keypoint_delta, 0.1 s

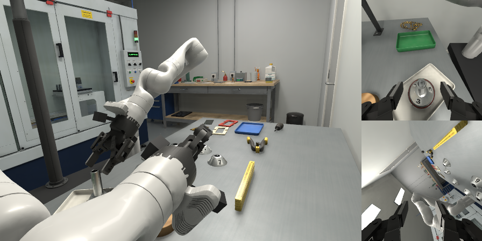R 19 156 406, 36 1 93, -58 78 22, 55. L -232 243 525, -48 65 -60, -78 1 63, 72. Camera 365, -1 25 97, 100 5 0

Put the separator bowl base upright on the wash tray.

R500500500518476493482524507 L506468507489500508509500492
